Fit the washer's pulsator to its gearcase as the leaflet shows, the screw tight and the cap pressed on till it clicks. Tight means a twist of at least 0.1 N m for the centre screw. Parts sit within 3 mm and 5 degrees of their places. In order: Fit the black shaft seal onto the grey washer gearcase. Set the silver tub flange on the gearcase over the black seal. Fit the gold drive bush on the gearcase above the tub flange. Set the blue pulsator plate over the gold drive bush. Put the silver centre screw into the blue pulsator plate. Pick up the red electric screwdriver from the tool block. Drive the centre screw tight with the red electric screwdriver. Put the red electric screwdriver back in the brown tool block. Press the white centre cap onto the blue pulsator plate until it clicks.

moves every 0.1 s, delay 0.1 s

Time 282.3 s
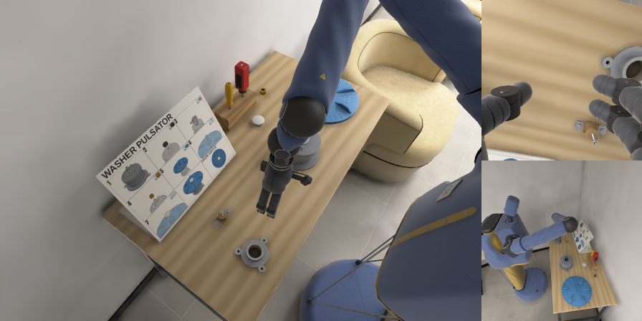C556 R521700354501600500458500409064t500456677i515542678m485542678e569568444

R479515452500493501500e463513462
R480515455500493501500e467513464
R483514462500494501500e474512469
R486514468500495501500e478513473
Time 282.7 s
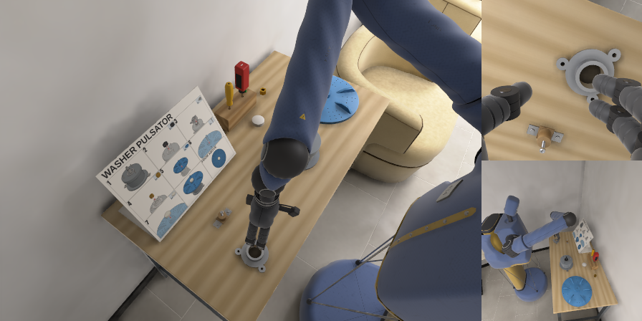C556 R512706335500600501467501405064t500456677i515542678m485542678e552572426

R490514476499497501500e484513482
R494513484499498501500e489511489
R497509492e493510495
R499503497500499500500
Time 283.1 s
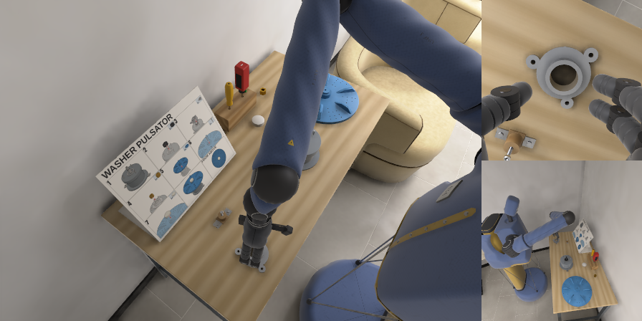C556 R508713326500600500472500404064t500456677i515542678m485542678e545577416

hold
hold
hold
hold
hold
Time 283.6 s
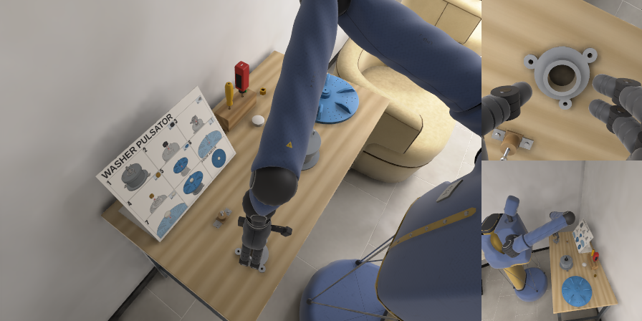C556 R508713326500600500472500404064t500456677i515542678m485542678e544578416

R501500500
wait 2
R500500499
R501509499
R501518499500499500500
